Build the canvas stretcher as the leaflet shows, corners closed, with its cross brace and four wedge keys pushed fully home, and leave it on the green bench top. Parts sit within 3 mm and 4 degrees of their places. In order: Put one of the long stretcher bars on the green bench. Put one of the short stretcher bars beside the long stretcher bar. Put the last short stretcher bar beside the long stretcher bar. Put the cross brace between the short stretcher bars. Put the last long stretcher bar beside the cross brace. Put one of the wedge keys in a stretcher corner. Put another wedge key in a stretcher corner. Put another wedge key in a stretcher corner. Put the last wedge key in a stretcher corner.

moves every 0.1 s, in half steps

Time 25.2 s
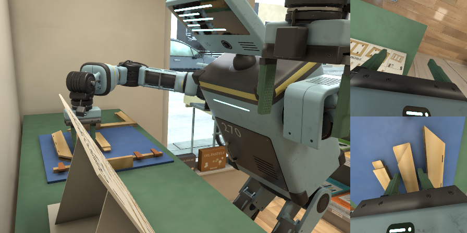C515 R424593480500600500412500453048e452539552 L543529341500600499551500414110e612489369

R500516500
R500510500
R500504500
hold
R500500500500500500460
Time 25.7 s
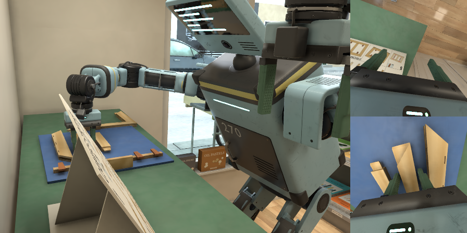C515 R424595480500600500412500453048e452540553 L543529341499600499551500414110e612489369

R500500500500500500460
R500500500500500500460
R500500500500500500490
R500500500500500500490
R500500500500500500490
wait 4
R500490500
R500478500
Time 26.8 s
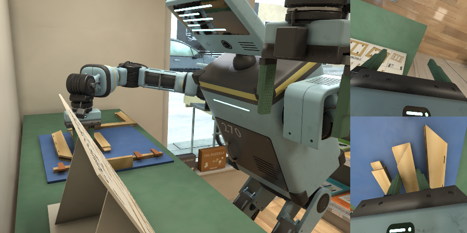C515 R424594480500600499412500453038e452540553 L543529341500600499551500414110e612489369

R497464505
R494456515
R482454534
R469462556
R456478581
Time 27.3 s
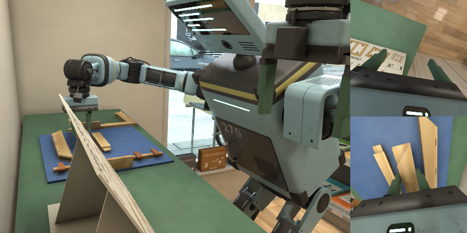C515 R419584489500600499412500453038e453536557 L543529341499600499551500414110e612489369

R448490599
R443496608e519500553
R440498611e520498549
R440498611
R440498611
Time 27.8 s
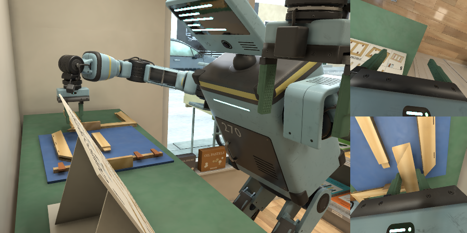C515 R403583519501600499412500453038e458537571 L543529341499600499551500414110e612489369

R442500610
R440500611
R443500608
R446504603
R454512584
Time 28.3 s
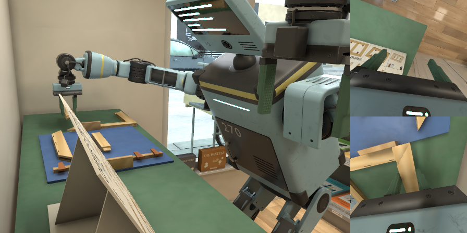C515 R387583548501600499412500453038e459538574 L543529341499600499551500414110e612489369

R465522563
R477532538
R490542517
R497542505
R499538502
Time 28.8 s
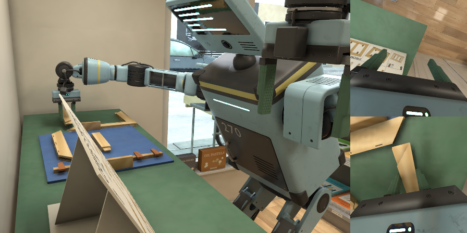C515 R383593555500600499412500453038e458542573 L543529341499600499551500414110e612489369

R500528500
R500518500
hold
hold
R501500498
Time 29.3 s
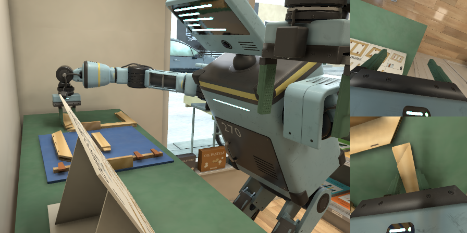C515 R383596555500600499412500453038e458544573 L543529341499600499551500414110e612489369

hold
hold
R498502499
R499504497
R501506494
R504504493
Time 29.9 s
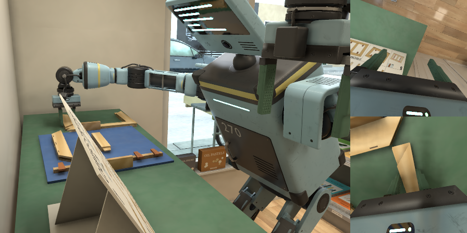C515 R383597554500600499412500453038e458544573 L543529341500600499551500414110e612489369

R507502488e500494504
R510502480e500492504
R514502473
R517502468
R513502470
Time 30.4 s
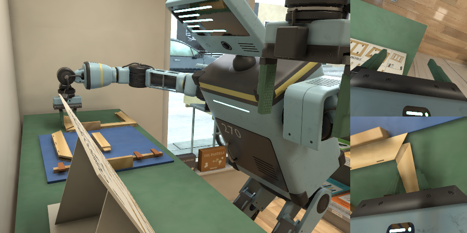C515 R386597548500600499412500453038e459543575 L543528341499600499551500414110e612490370

R512502477
R508502486
R504502493
hold
hold
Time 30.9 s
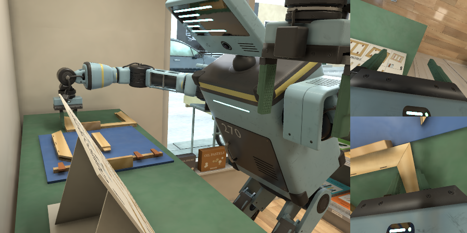C515 R388597545500600500412500453038e459543575 L543529341499600499551500414110e612490370

R499502497500498500510
hold
hold
hold
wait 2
R500490500
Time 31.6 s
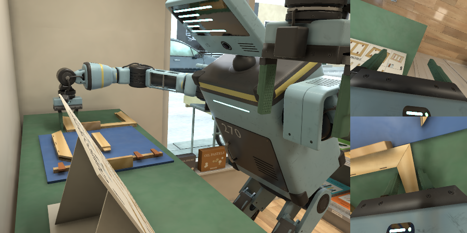C515 R388598545500600500412500453048e459543575 L543529341500600499551500414110e612490370

R502478501
R505464496
R512454488500500500494
R526454469
R543464451
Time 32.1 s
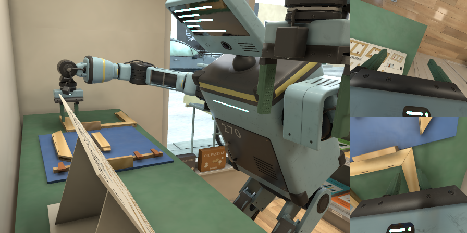C515 R391588542500600500412500453042e460540576 L543529341500600499551500414110e612490370

R560478431
R575490417
R582496409e502494504
R584498406e497492493
R584500403e491490483
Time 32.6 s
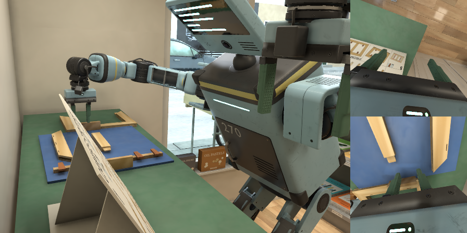C515 R409585523500600500412500453042e461538579 L543528341499600499551500414110e612489369

R585502404
R584500406
R579504410
R566508425
R551514442501502498500
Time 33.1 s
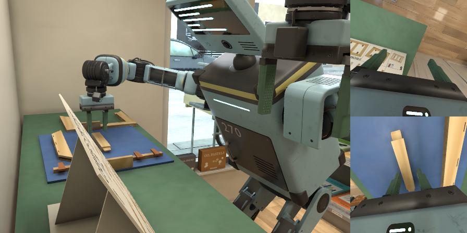C515 R433586496500600500412500453042e457537570 L543529341500600499551500414110e612489369

R532514466
R516512481498500499500
R506508494
R501502498
hold
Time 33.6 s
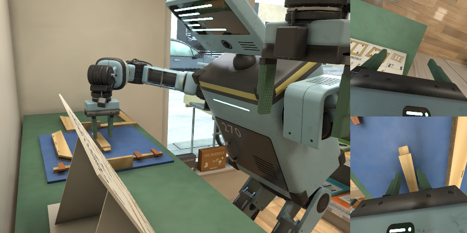C515 R438588491500600500412500453042e456538566 L543529341500600499551500414110e612489369

hold
R500504500
R500510500
R499518502e499500502
R499524502
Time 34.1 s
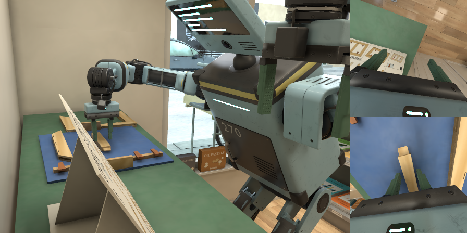C515 R438590491500600500412500453042e456538567 L543529341500600499551500414110e612489369

R500526500
R500524500
R500516500
R500510500
hold
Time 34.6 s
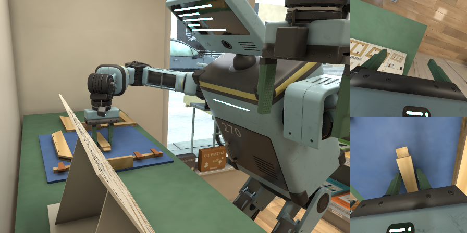C515 R437596491500600500412500453042e455540567 L543529341499600499551500414110e612489369

hold
R500500500500500500460
R500500500500500500460
R500500500500500500462
hold
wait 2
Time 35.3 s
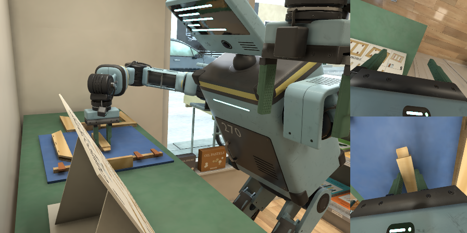C515 R437596491500600500412500453031e455540567 L543529341500600499551500414110e612489369

R500490500
R501478503
R499464506
R497454512
R489454533
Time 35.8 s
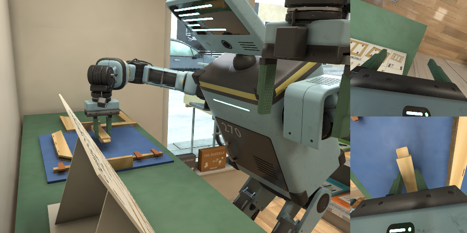C515 R437587493500600500412500453031e456538568 L543529341499600499551500414110e612489369

R481464559
R473476584
R469490603e539502568
R466496612
R463498616
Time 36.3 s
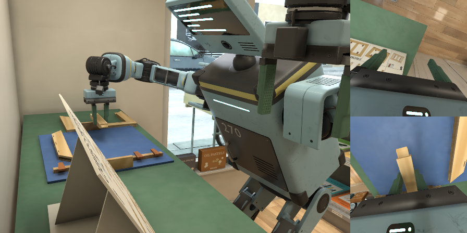C515 R428583519500600499412500453031e465538584 L543529341499600499551500414110e612489369

R463500616
R465500617
R465500617
R465500617
R466502612
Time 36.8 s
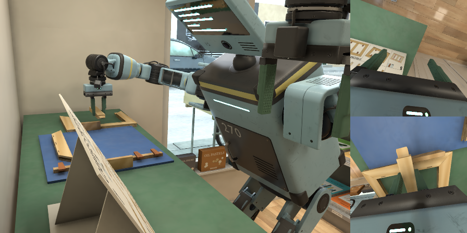C515 R418583551501600499412500453031e476543598 L543529341499600499551500414110e612489369

R467504606
R472512586
R480522565
R489532538502498501500
R494540518
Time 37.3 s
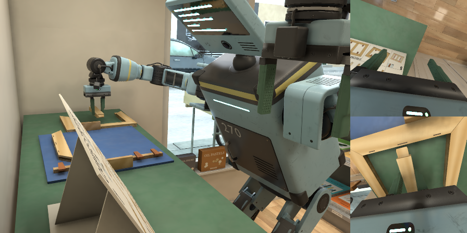C515 R412589569500600500412500452031e481545602 L543529341499600499551500414110e612489369

R497542505
R499538502
R501528498
R501516498
R500508500
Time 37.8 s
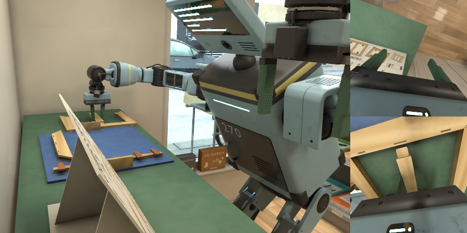C515 R412596569500600500412500452031e482546603 L543529341500600499551500414110e612489369

hold
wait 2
R501502498
R502504497
R502504497
R502504492
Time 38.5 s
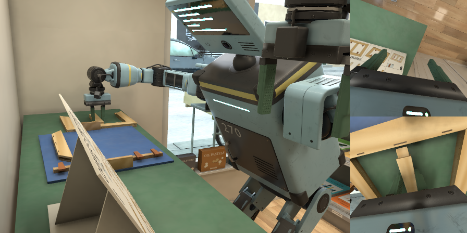C515 R412597569500600500412500452031e482546603 L543529341500600499551500414110e612489369

R505502487500502500500
R508500484
R509500482
R509500482
R507500488
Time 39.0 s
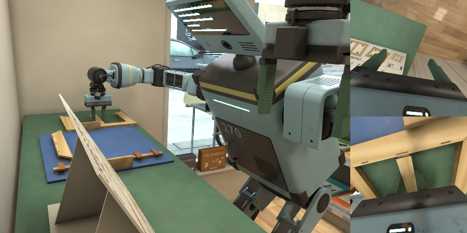C515 R414598565500600500412500453031e482546603 L543529341500600499551500414110e612489369

R504500493
hold
hold
hold
R501500498500500500511
hold
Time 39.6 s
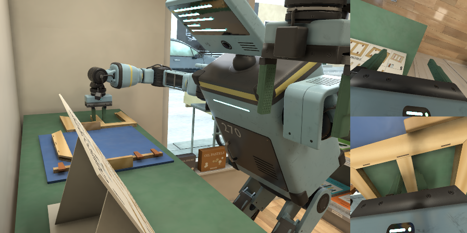C515 R415598564500600500412500453039e482546603 L543529341500600499551500414110e612489369

hold
hold
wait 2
R500490500
R500478500
R499464495500504500500
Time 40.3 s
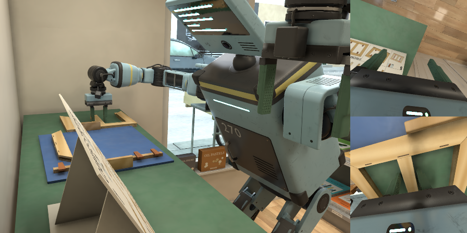C515 R415595564500600500412500453042e482546603 L543529341500600499551500414110e612489369

R498456487500510500505
R497456475500526500500
R494464459501542498500
R493478442501560498500
R493490430500572500500
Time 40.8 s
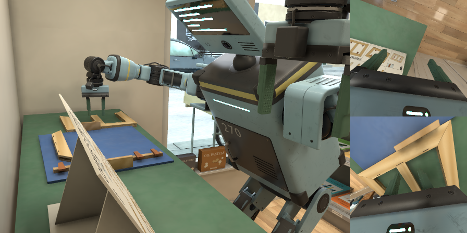C515 R414585555501600500401501484047e476544598 L543529341500600499551500414110e612489369

R493498426500576500500
R492500423500578500500
R492500423500580500500e464490460
R491500425500582500500e463488457
R490500424500582500500e465492453
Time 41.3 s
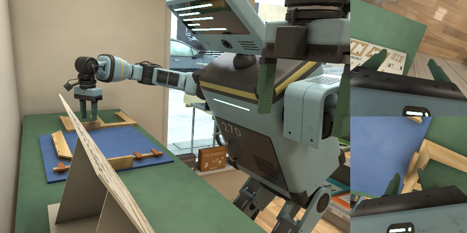C515 R412585534501600500416501555047e467542587 L543529341500600499551500414110e612489369

R491500422502580501500e466494452
R491498422501580503500e466492447
R491500425500580500500e469494447
R491500425500580500500e472492446
R492500423500580500500
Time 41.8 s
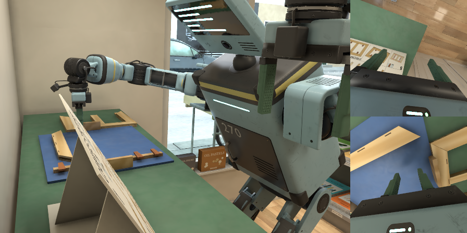C515 R410585513501600500477500597047e458540572 L543528341500600499551500414110e612489369

R492498423499580502500
R491498425499580502500
R491500425500580500500
R491502425500580500500
R491502425500578500500
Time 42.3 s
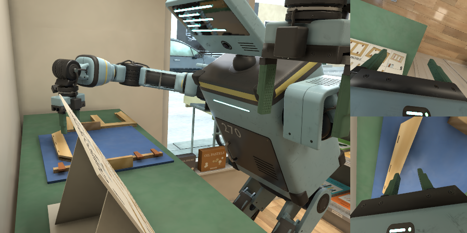C515 R408585492500600500551500586047e452540555 L543529341500600499551500414110e612489369

R492502428500574500500
R494508440500564500500
R496512456499550502500
R498514473499530502500
R498512485500514500500
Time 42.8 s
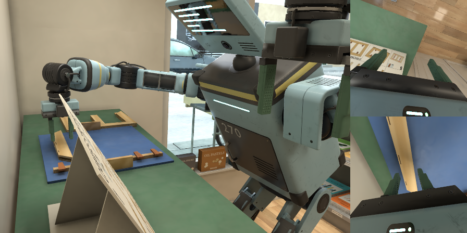C515 R407587477500600500587500549047e450540541 L543529341500600499551500414110e612490369

R499508495500506500500
hold
hold
hold
R500504500
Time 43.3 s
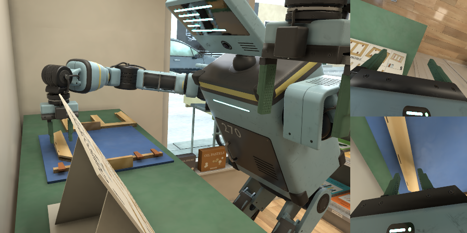C515 R407588477500600500588500547047e450541541 L543529341499600499551500414110e612490369

R500510500
R499518502e498502499
R499522502502498501500e501504503
R500524500e501506503
R502524501
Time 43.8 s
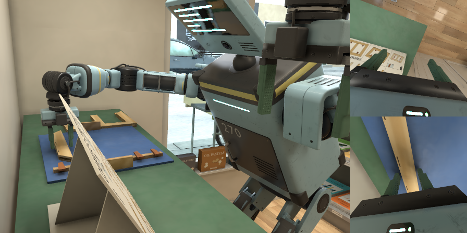C515 R407594477500600500588500548047e450542541 L543529341499600499551500414110e612490369

R500516500
R500510500
R500504500
hold
R500500500500500500460
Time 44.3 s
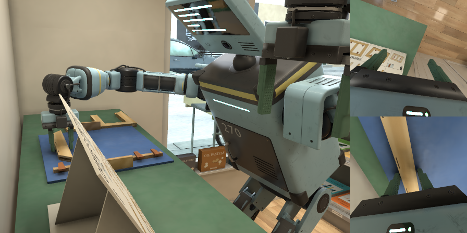C515 R407595477500600500588500548047e450543541 L543529341500600499551500414110e612489369

R500500500500502500460
R500500500500502500460
R500500500500500500490
R500500500500500500490
R500500500500500500490
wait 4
R500490500
R500478500
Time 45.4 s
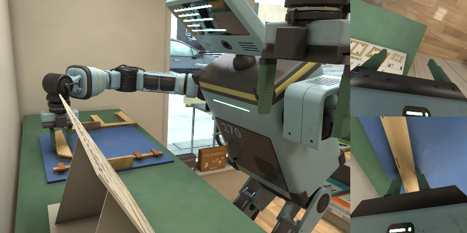C515 R407594477500600500588500547038e450543541 L543529341500600499551500414110e612489369

R500462507500498500500
R500454516500494500500
R499454541500486500500
R498462569500476500500
R498476597500468500500
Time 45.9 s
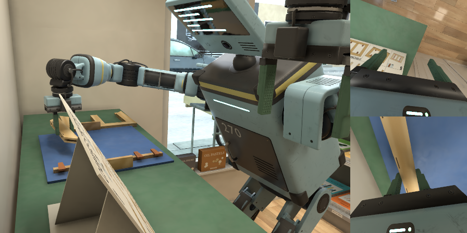C515 R406584486499600500583500556038e451538549 L543529341499600499551500414110e612489369

R498490616501460498500
R498498625501458498500
R497500626500456500500
R497500629500456500500
R497498629500456500500
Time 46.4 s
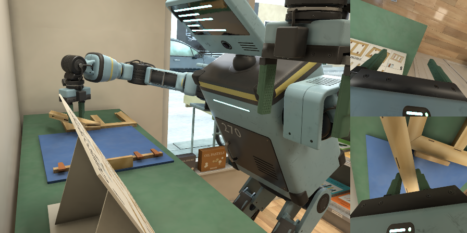C515 R405583523500600500551501586038e459540574 L543529341499600499551500414110e612489369

R498498627502456501500e544504575
R498500627502456501500e543504568
R498500627500456500500e544506559
R497500629501456498500e543508549
R497498629502456501500e537506543
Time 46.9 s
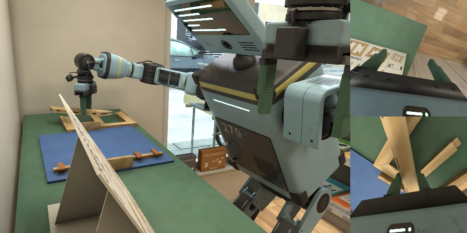C515 R404583558500600500511500599038e471542592 L543529341499600499551500414110e612489369

R497498629502456501500e536506538
R498498627500456500500e531504530
R497500626500456500500
R498500625502456501500
R498502620502458501500
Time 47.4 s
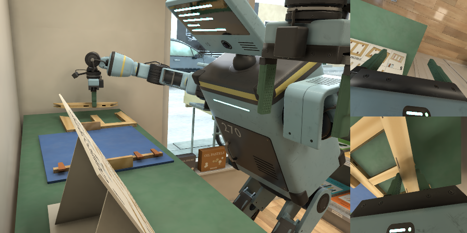C515 R403583593500600499470501595038e478543600 L543529341499600499551500414110e612489369

R498510601500464500500
R499522576500472500500
R498534546502482501500
R497542524502490501500
R499542509
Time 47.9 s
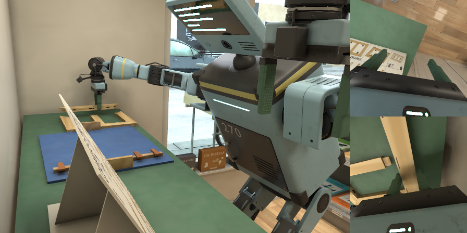C515 R402590608500600499453501588038e479545600 L543529341499600499551500414110e612489369

R499538502
R500528500
R501516498
R500508500
R498502499
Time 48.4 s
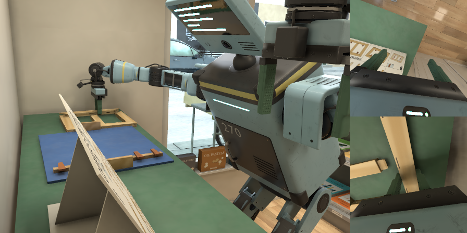C515 R402596608500600499453500588038e479546601 L543529341499600499551500414110e612489369

hold
hold
R501502498
R501504498
R502504497
R501504494
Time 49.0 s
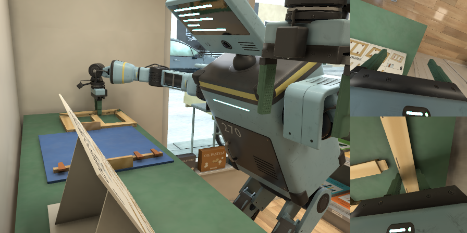C515 R402597608500600499453500588038e479546601 L543529341500600499551500414110e612489369

R502502492
R506500490
R510500483
R513500475
R513500470
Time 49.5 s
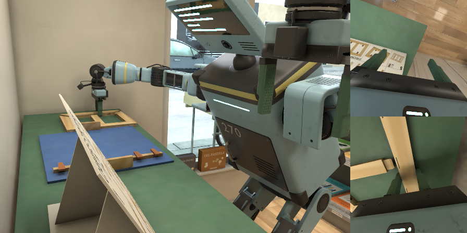C515 R404597604500600500453500588038e482546603 L543529341500600499551500414110e612489369

R514500473500500500500
R511500478
R508500484
R505500491
R503500495
